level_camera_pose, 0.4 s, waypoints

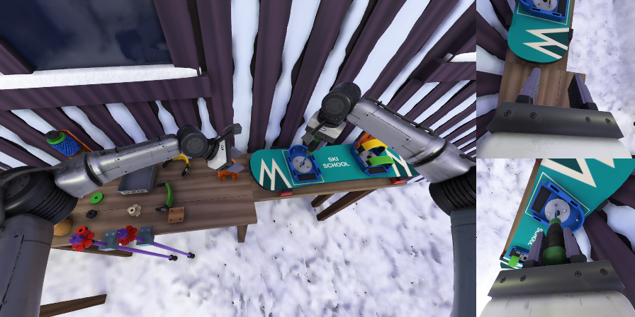R 275 435 375, 0 100 0, -77 0 63, 29. L -5 454 306, 70 71 8, 11 0 -99, 50. Base. Head -6 55. Camera 662, 0 82 57, 100 0 0
R569609344500600500423500563029 L499613326570571508511500401050 B500500500 E500500

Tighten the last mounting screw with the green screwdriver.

R569609344500600500403500474000 L499614326
